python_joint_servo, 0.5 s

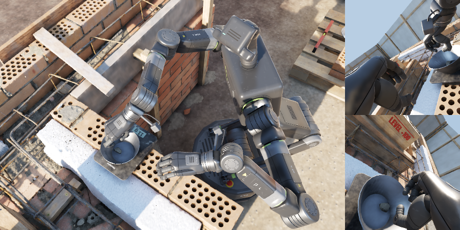R joints 121 -11 -89 58 -112 68 -136, 617 193 95, 23 -6 -97, 86 49 17, 12, tips 18 28 107, 18 66 108, 6 43 74, -10 40 65, -22 39 58. L joints 147 99 -97 133 76 -59 32, 448 359 162, 55 -7 -83, -82 12 -56, 34, tips 15 -23 124, 21 -71 125, 4 -71 125, -12 -71 121, -28 -74 109. Torso joints 153. Camera 476 746 1111, -7 -53 -85, -99 17 -2
right.servo_j([2.105, -0.198, -1.559, 1.016, -1.950, 1.181, -2.369])
right.gripper.move(0.012)
right.move_thumb(0.018, 0.028, 0.107)
right.move_index(0.018, 0.066, 0.108)
right.move_middle(0.006, 0.043, 0.074)
right.move_ring(-0.010, 0.040, 0.065)
right.move_little(-0.022, 0.039, 0.058)
left.servo_j([2.570, 1.722, -1.697, 2.315, 1.331, -1.038, 0.560])
left.gripper.move(0.034)
left.move_thumb(0.015, -0.023, 0.124)
left.move_index(0.021, -0.071, 0.125)
left.move_middle(0.004, -0.071, 0.125)
left.move_ring(-0.012, -0.071, 0.121)
left.move_little(-0.028, -0.074, 0.109)
torso.move(0.153)

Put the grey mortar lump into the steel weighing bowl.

right.servo_j([2.153, 0.126, -1.543, 1.580, -2.211, 1.129, -1.937])
right.move_thumb(0.018, 0.027, 0.107)
right.move_index(0.018, 0.066, 0.107)
right.move_middle(0.006, 0.044, 0.074)
right.move_ring(-0.010, 0.041, 0.066)
right.move_little(-0.022, 0.039, 0.060)
left.servo_j([2.570, 1.722, -1.697, 2.314, 1.332, -1.037, 0.559])
left.move_thumb(0.015, -0.022, 0.124)
left.move_index(0.021, -0.072, 0.126)
left.move_little(-0.028, -0.074, 0.110)
